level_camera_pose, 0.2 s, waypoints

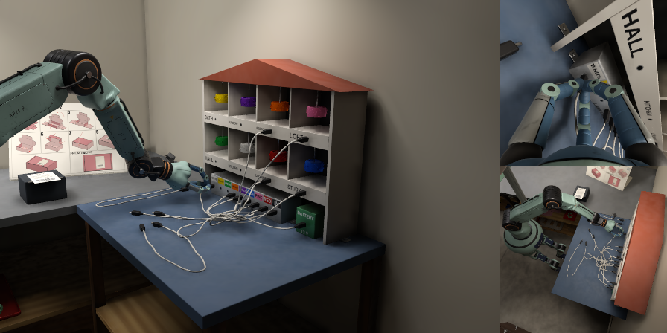R -143 410 1398, 73 41 54, 68 -46 -57, 0, tips 0 -7 146, 2 2 144, -12 9 146. Base. Camera 454, 0 24 97, 100 -1 0
R464603600573541554568454443000t500500500i500500500m500500500 B500500500

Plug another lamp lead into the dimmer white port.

R466603602573541556569454444000t500504498i499498499m511492496
